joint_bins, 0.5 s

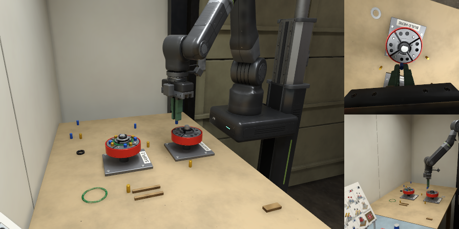R joints -31 31 104 0 45 11, 434 151 136, 0 0 -100, -34 94 0, 9. Torso joints 477. Base. Camera 691 882 395, -30 -90 -31, -95 31 1

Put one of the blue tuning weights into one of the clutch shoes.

128 136 131 128 117 128 0 128 128 128 128
